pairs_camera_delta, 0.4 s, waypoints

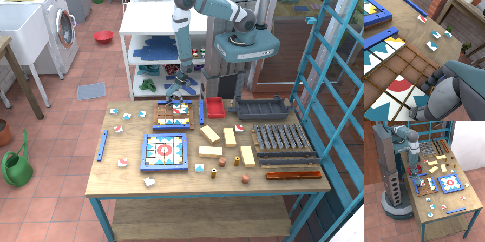R -36 -97 1572, 23 78 59, -97 19 13, 28, tips 15 17 124, 15 74 126, 6 45 64. Base. Camera 1067, 0 -72 -70

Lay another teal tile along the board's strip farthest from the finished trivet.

position x=-72 y=-5 z=-30 rotation rx=-2.4 ry=-0.8 rz=+4.7 grip=+11 thumb thumb_x=+0 thumb_y=-7 thumb_z=+0 index index_x=+0 index_y=+9 index_z=+0 middle middle_x=+0 middle_y=-1 middle_z=+9 | base forward=+0 left=+0 turn_left=+0.0
